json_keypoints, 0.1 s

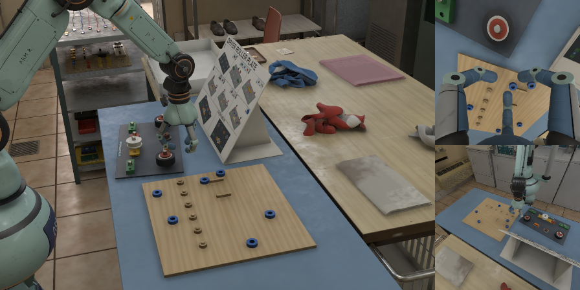R 477 148 950, -1 1 -100, 99 -17 -1, 39, tips 0 -27 133, 24 13 133, -24 14 133. Base. Camera 260 -1212 1685, 20 86 -47, 97 -25 -4
{"arm": {"points": [478.1, 147.3, 1070.1, 448.5, 153.4, 950.3, 506.3, 143.4, 949.9], "thumb": [0.0, -27.2, 132.6], "index": [23.9, 13.3, 132.7], "middle": [-23.7, 13.8, 132.6]}, "base": [0.0, 0.0, 0.000]}

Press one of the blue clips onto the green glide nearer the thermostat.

{"arm": {"points": [489.4, 130.8, 1065.1, 459.9, 136.8, 945.2, 517.9, 126.6, 944.9], "thumb": [0.0, -27.2, 132.7], "index": [24.1, 13.4, 132.9], "middle": [-23.5, 13.8, 132.6]}, "base": [-0.1, 0.0, 0.000]}
